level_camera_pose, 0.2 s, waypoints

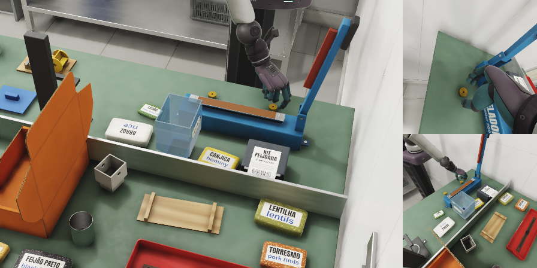R 273 1189 1340, 2 100 -1, 72 -2 -69, 43, tips 15 18 124, 24 76 125, 6 76 125, -10 41 66, -21 39 60. Base. Camera 2055, 3 71 70, 100 -4 0
R568797585502600499572498431043t500500500i500500500m500500500r500500500l500500500 B500500500

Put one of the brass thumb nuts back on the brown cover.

R568802585502600499572498431034t501505499i499498500m500498500r500500499
